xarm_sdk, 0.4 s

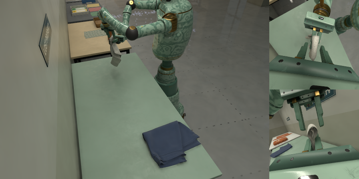R 491 164 1165, 38 92 11, 93 -38 -1, 7. L 493 161 1208, -13 -32 -94, -93 36 1, 42. Base. Camera 218 1580 1791, 6 -78 -63, -100 -5 -3
right.set_servo_cartesian([490.8, 163.6, 1165.3, -6.2, -83.8, -106.1])
right.set_gripper_position(56)
left.set_servo_cartesian([493.0, 160.9, 1208.4, 179.3, -20.1, -110.9])
left.set_gripper_position(324)
base.move(0.0, 0.0, 0.0)

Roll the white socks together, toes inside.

right.set_servo_cartesian([491.1, 163.5, 1165.4, -5.9, -83.8, -106.4])
right.set_gripper_position(43)
left.set_servo_cartesian([496.7, 170.6, 1242.6, 179.7, -20.3, -111.1])
left.set_gripper_position(563)
base.move(0.2, -0.1, 0.0)
